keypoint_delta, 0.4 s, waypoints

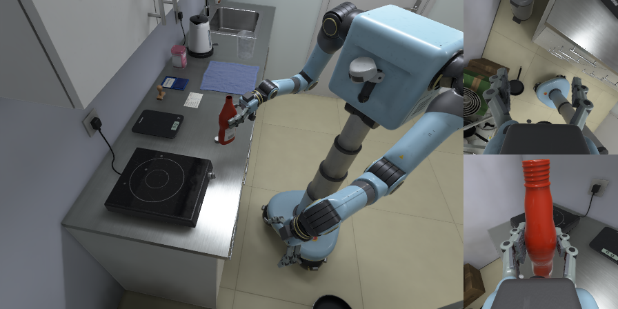R 9 690 774, -75 20 -63, -65 0 76, 47. L 174 777 322, -29 95 11, -25 -19 95, 104. Camera 916, 4 76 65, 100 -5 0

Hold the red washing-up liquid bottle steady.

R474491432595500464575500407 L496503518495457544405477542
